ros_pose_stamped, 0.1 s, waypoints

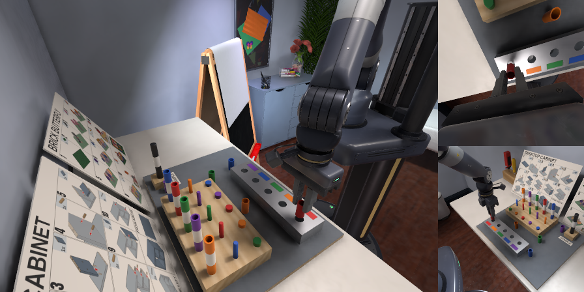R 376 321 99, 0 0 -100, 34 -94 0, 19. Base. Camera 613 640 471, -14 -84 -52, -98 18 -3
pose: {position: {x: 0.3758, y: 0.3210, z: 0.0994}, orientation: {x: -0.985, y: -0.171, z: 0.002, w: 0.000}}
gripper: {position: 0.0185}
base: {forward: 0.0000, left: 0.0000, turn_left: 0.000}

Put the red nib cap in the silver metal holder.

pose: {position: {x: 0.3762, y: 0.3230, z: 0.0934}, orientation: {x: -0.985, y: -0.172, z: 0.004, w: 0.000}}
gripper: {position: 0.0000}
base: {forward: 0.0001, left: 0.0006, turn_left: 0.000}
